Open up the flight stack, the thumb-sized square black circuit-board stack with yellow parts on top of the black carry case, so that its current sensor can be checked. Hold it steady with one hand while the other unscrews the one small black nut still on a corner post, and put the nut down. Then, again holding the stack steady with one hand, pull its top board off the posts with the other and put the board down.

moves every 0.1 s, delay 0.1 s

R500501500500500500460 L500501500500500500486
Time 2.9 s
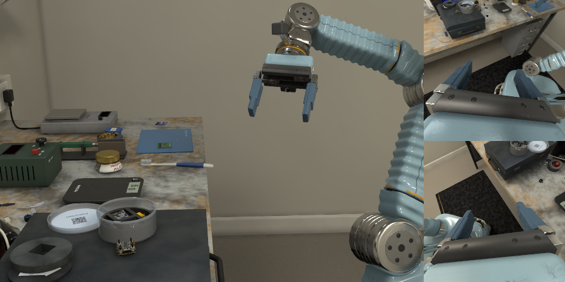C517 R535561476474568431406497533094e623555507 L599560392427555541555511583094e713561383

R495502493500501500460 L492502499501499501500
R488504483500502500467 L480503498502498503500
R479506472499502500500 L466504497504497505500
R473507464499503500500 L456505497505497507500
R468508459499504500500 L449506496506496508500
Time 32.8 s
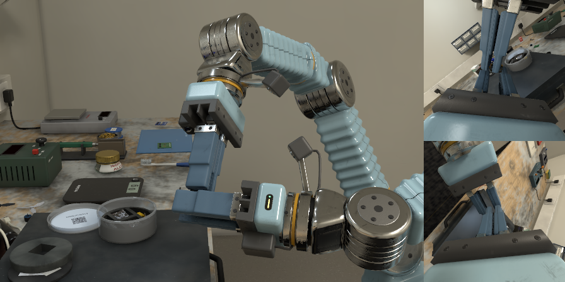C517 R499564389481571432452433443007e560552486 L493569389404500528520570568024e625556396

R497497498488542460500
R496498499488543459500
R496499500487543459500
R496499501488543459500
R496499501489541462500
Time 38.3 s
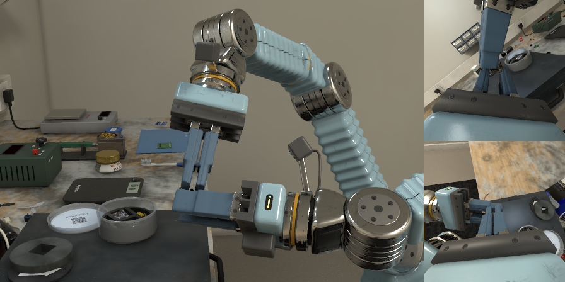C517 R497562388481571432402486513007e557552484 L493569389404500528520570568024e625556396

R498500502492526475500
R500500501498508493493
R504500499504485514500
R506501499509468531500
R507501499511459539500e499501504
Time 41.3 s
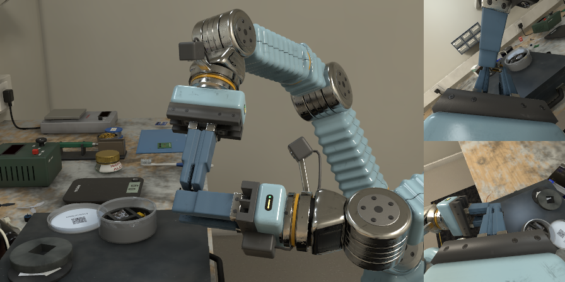C517 R497562389481571432402487515003e558552484 L493569389404500528520570568024e625556396

R506502501512457541500e500501504
R506504502512457541500e502500504
R505504502512457541500
R505504503512457541500
R503504504512457541500
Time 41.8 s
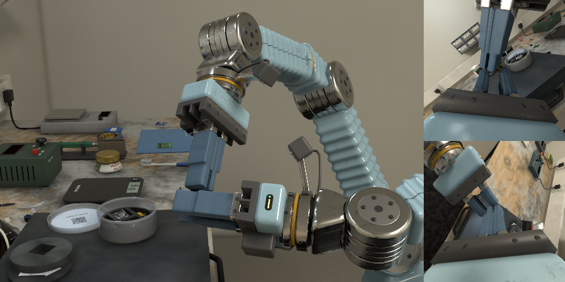C517 R499564389481571432451433444003e559552486 L493569389404500528520570568024e625556396

R502504504512460538500
R502502504508474525500
R502500503
hold
R502499501
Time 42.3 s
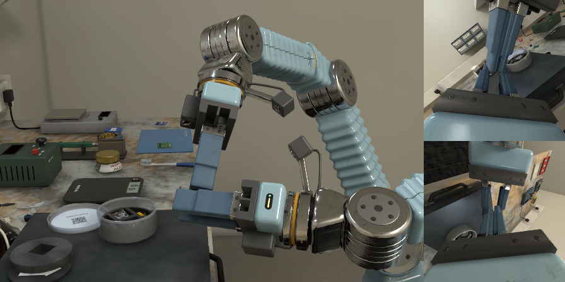C517 R500564391481571432512433427003e561551487 L493569390404500528520571568024e625556396

hold
hold
R501500498495517484509
R500499495491533468500
R499498494488542460500
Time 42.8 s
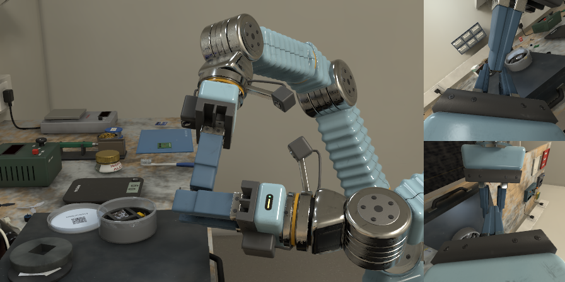C517 R500564390481571432492430429000e561551487 L493569389404500528520570568024e625556396

R498498496488543459500
R498497497488543459500
R497498498488543460500
R497498499488543460500
R496498500488543460500
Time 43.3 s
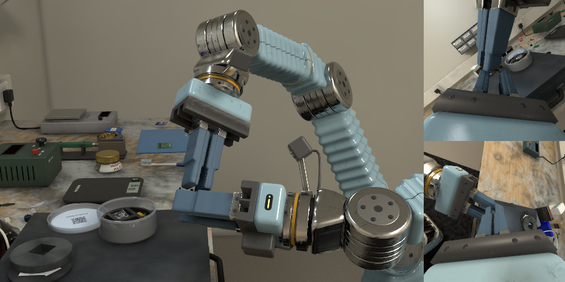C517 R498563389481571432411458482008e558552484 L493569389404500528520570568024e625556396

R496499500487543459500
R496500501488540462500
R498500502492527475500
R501500500498508493492
R504500499505485514500
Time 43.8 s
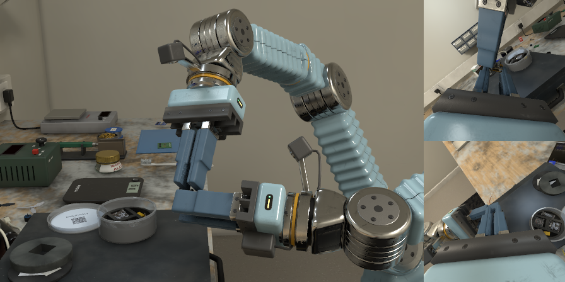C517 R496562389481571432411516542008e557552483 L493569389404500528520570568024e625556396

R505501499509468531500
R506501500511459539500
R507501500512457541500
R507502500512457541500
R506503502512458541500e501500505
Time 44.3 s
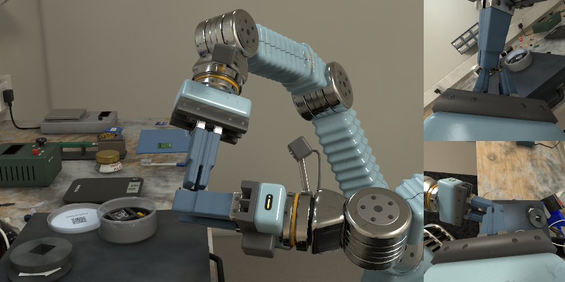C517 R498562388481571432410459483003e558552484 L493569389404500528520570568024e625556396

R505504503512457541500
R504504503512457541500
R503504503512457540500
R502504504512460538500
R502502504508474525500
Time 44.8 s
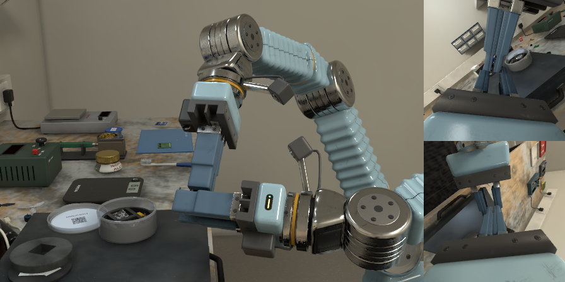C517 R500564390481571432490430430003e560552486 L493569389404500528520570568024e625556396

R502499503503489511500
R502498502
hold
hold
hold
R502497503500502499500
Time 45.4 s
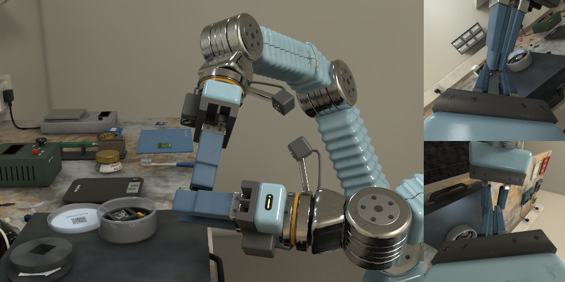C517 R500564391481571432512433427003e561551487 L493569389404500528520570568024e625556396

R503494506499504497500
R503493509498507494500
R502496509497510491500
R501499509496513488500
R500501509496514487500
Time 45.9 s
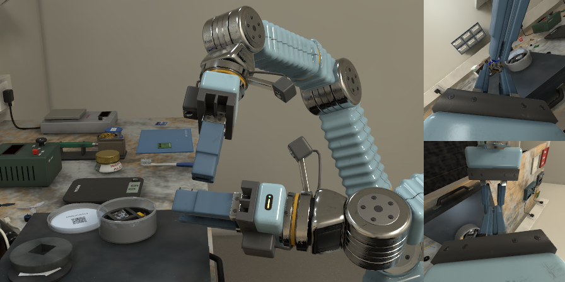C517 R500561394480571432497430428003e563550488 L493569389404500528520571568024e625556396

R499502510496515488500
R499503510496515488500
R499503509496515488500
R499503509496515488500
R499503509496514488500
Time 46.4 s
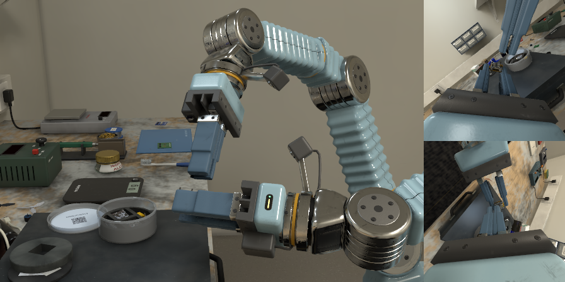C517 R499563399478570432463430439003e568549489 L493569389404500528520570568024e625556396

R500502509496514488500
R499503509496514488500
R499503509496515488500
R499503509496515488500
R499502509496515488500
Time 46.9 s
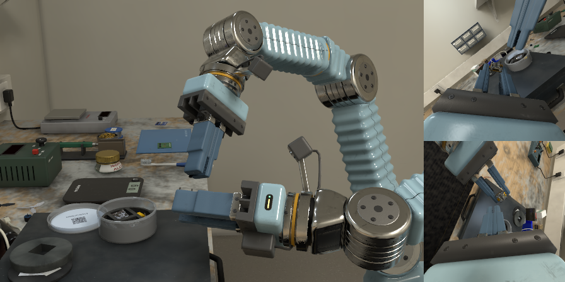C517 R498564403476571433435437457003e571548490 L493569389404500528520570568024e625556396

R499503510496515487500
R499503510496514487500
R499503509496514488500
R499503509496514488500
R499503509496515488500
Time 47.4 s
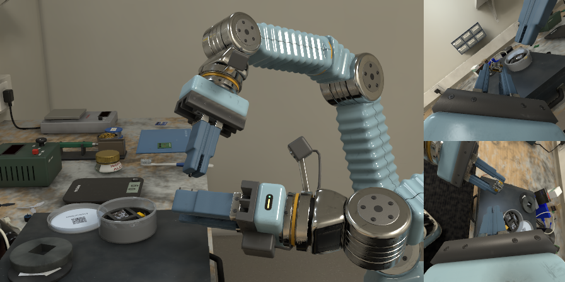C517 R497565408475571435414452481003e574548490 L493569389404500528520570568024e625556396

R499503510496515488500
R500503509496515488500
R500505509496515488500
R499510509496514488500e508497497
R499517510496514488500
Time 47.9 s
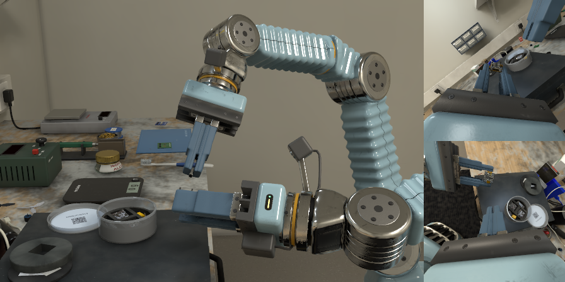C517 R496567413474572436404472508003e577547490 L493569389404500528520571568024e625556396

R499523510496515488500
R500527509496515488500
R500526508497513489500
R500524508497511490500
R500519506498508493500
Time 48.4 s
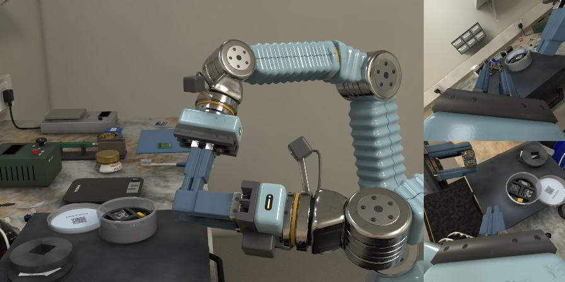C517 R495579417474574438406494533003e582546489 L493569389404500528520570568024e625556396

R500514503499505496500
R501511502500503498500
R501510501
R501506501
hold
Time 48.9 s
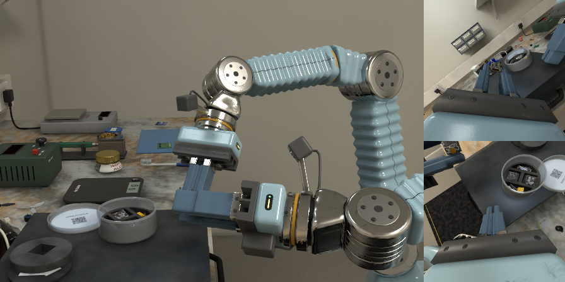C517 R495585419474574439408500539003e582546489 L493569389404500528520570568024e625556396

hold
R501501500500500500511
hold
hold
hold
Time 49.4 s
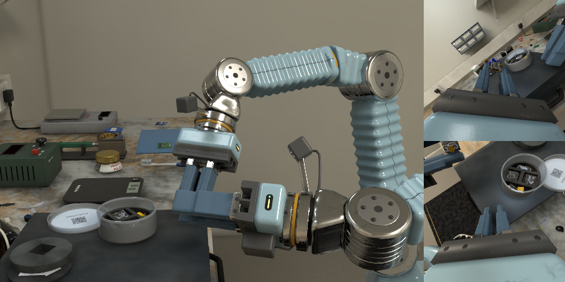C517 R495586419474574439408500539014e582546489 L493569389404500528520570568024e625556396

R502494500499499500500 L501500500501500500500
R502483499497498501500 L501500500503500499500
R501475498496497501500 L501501501507500498500
R501472497497496501500 L502501501513500496500
R500473496497497501500 L501501501518500495500
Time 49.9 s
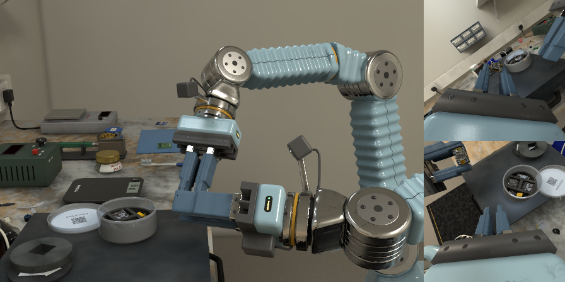C517 R495578418475572435407500536014e582546490 L492569390404500528521565573024e625556396

R501475495497497501500 L501501501519500494500
R501476495497497501500 L501501502519500494500
R501475495497497501500 L502501502519500495500
R499476489497498502519 L502501501520500495500
R498478480497498501500 L501501501520500494500
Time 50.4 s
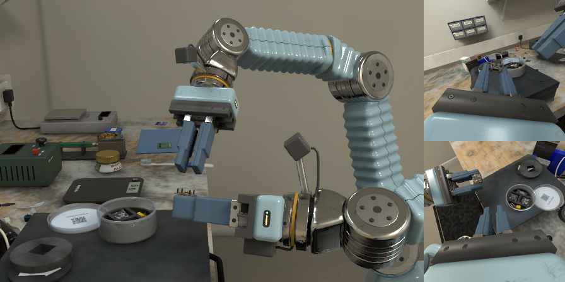C517 R495565416477568431405501531014e578546490 L493570390404500528526535590024e625556394

R496482466497497501500 L501501502518500494500e501500500
R494486454497498501500 L501501502517500495500
R495491451497498501500 L501501501515500496500
R500496456 L501500500511500497500
R504503468 L502500500506500498500
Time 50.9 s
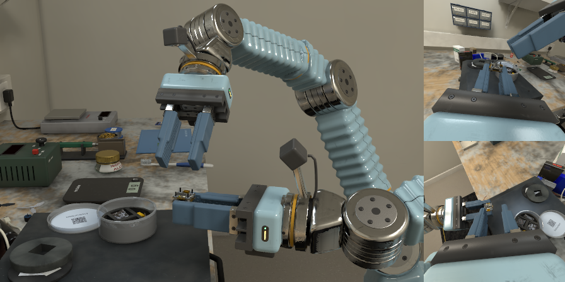C517 R492558396480565427404501528033e561551488 L492570391404500528528504596024e626556393

R506509479499500501500 L502500501503500499500
R506513489
R504513497
R502510500
hold
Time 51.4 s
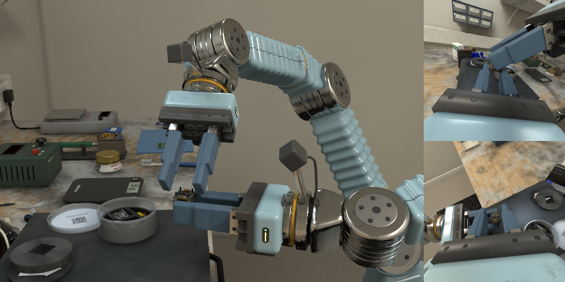C517 R494563388479564426404500528033e557553487 L493570391404501528528500596024e626556392

hold
hold
R501500500500500500479
hold
hold
R501501501
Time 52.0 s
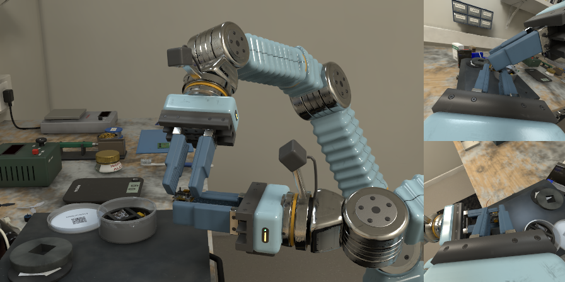C517 R494563388479564426404500527022e558552487 L492570391404501528528500596024e626556392

hold
hold
hold
R501498500
R501497500
R501496500
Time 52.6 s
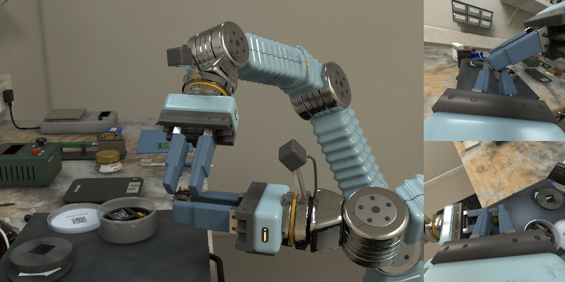C517 R494563388479564426404501527022e558552487 L492570391404500528528500596024e626556392

R501495501
R501493501
R501494500
R501493500
R502492500
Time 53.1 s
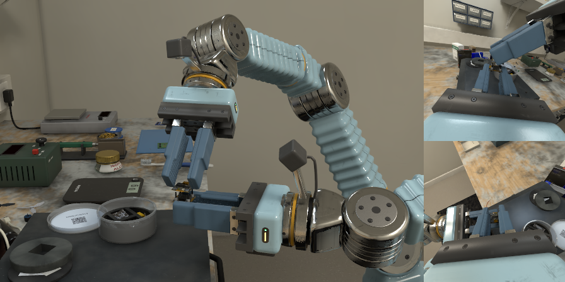C517 R494560388479564426404500528022e557553486 L493570391404501528528500596024e626556392

L501500500
R501498500
hold
hold
hold
R502500512
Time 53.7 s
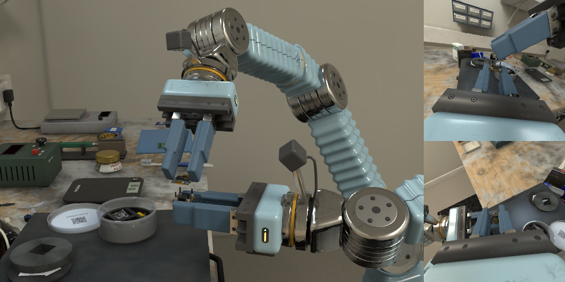C517 R494558388479564426404500528022e556553485 L492570391404501528528500596024e626556392

R502500525
R502505539
R503516542
R502533533
R502547518
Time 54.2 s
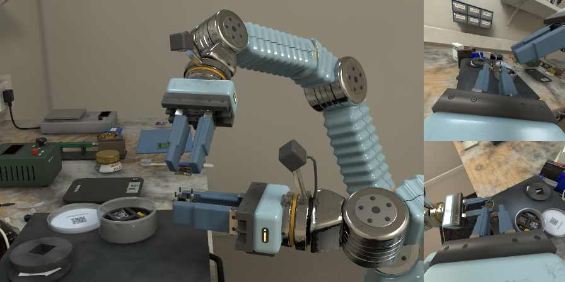C517 R494561402479564426404500528022e568549490 L493570391404501528528500596024e626556392

R501549508
R501542506
R502528504
R502518502
R501512501
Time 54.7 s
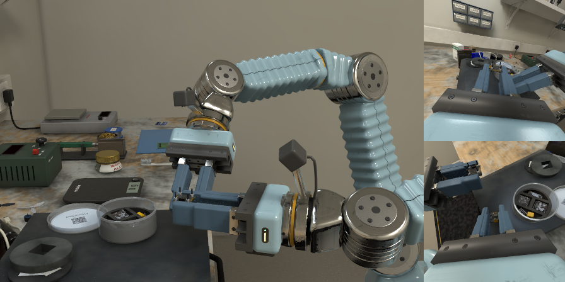C517 R494581407479564426404500528022e576547490 L492570391404501528528500596024e626556392

R501510500
R501506500
hold
hold
R502501500500500501510
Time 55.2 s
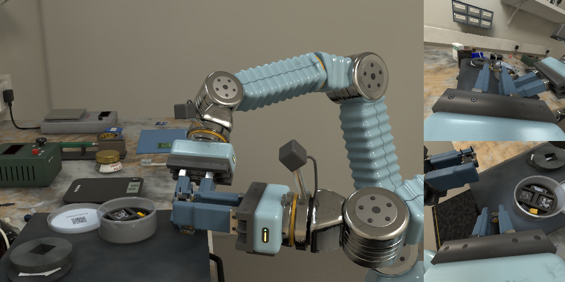C517 R494585407479564426404500528022e576547491 L493570391404501528528500596024e626556392

hold
hold
hold
R500495500
R500483500
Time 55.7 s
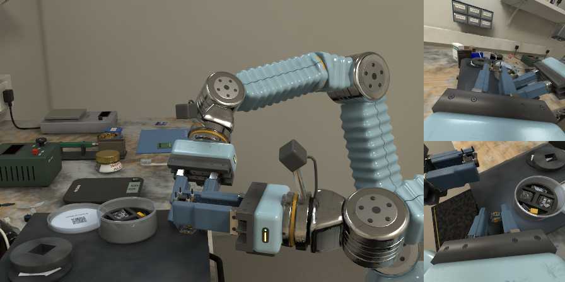C517 R494585407479564426404500528032e576547491 L493570391404501528528500596024e626556392

R501469498
R501457496500500500500
R499451489
R498451480500500499500
R496462471
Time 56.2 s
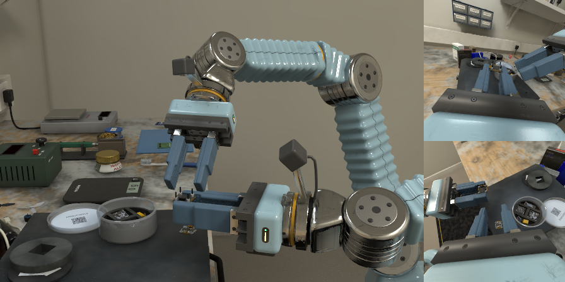C517 R494566404479564426404500527032e573548490 L493570391404501528528500596024e626556392

R496477465
R499492465e465514490
R505504472
R506510484
R506512492
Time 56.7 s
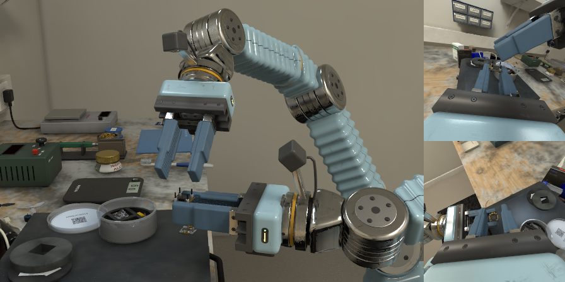C517 R493560389479565427404501528032e555554486 L492570391404501528528500596024e626556392

R503512498
R502512500
R501510501
hold
hold
